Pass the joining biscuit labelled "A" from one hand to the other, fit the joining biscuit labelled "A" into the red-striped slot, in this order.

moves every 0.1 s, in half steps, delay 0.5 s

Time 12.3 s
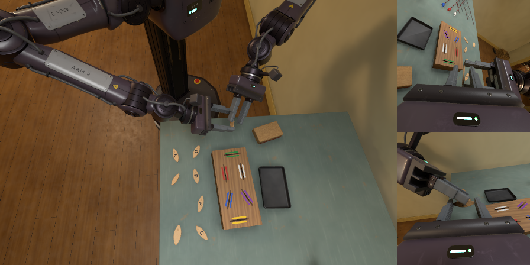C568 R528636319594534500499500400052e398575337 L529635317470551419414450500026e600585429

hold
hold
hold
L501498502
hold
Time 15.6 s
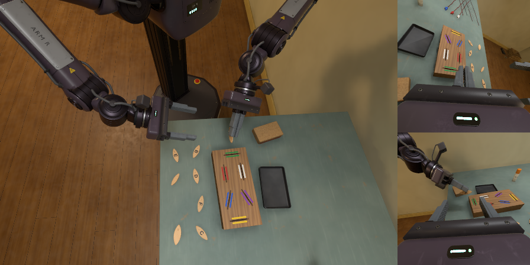C568 R497624310594533499499500400075e398547355 L527640304480554418408461497003e593584419

L495530471499496488500
R501498504 L500526490
L500522500
L502512503
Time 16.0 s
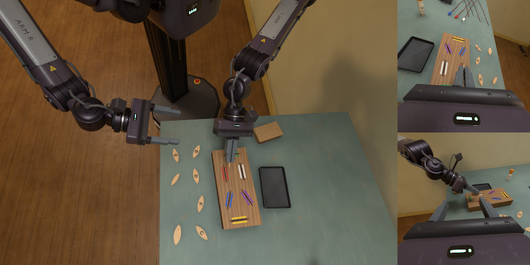C568 R487621306594533499499500400075e397545361 L525647286496558419402480491003e576585403

hold
hold
hold
hold
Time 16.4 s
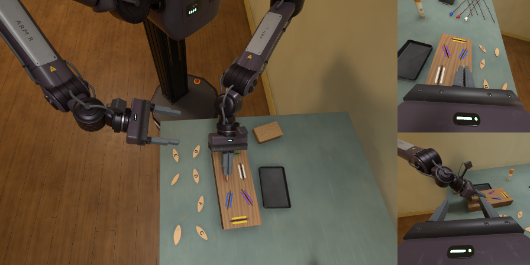C568 R488621306594533499499500400075e397545360 L524653280502558419401487488003e565588396

hold
L500498503
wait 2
L501502504
L501508504
L501508504
L501504504
hold
L502500503
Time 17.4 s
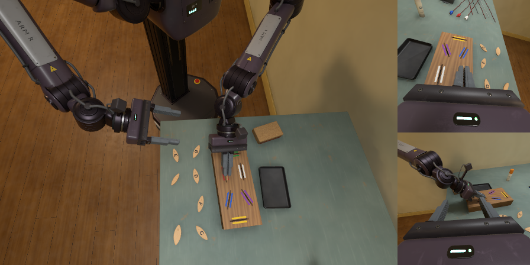C568 R488621306594533499499500400075e397545360 L524655280502558419402487488003e564589396

L504500502500500497500
L504500502501500494500
L501500504501500492500
L500502503501500492500
